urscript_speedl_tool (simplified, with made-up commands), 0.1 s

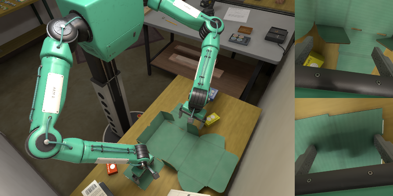R -87 968 338, 0 100 0, -61 0 -79, 108. L 166 866 566, -7 100 4, -82 -8 56, 110. Base. Camera 1843, -6 76 65, 100 8 0

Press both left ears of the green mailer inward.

right: speedl(in_tool([0.000, 0.000, 0.000, 0.00, 0.00, 0.00]), a=5)
right: rq_move(4)
left: speedl(in_tool([0.000, 0.000, 0.000, 0.00, 0.00, 0.00]), a=5)
left: rq_move(0)
set_base([0.000, 0.000, 0.00])
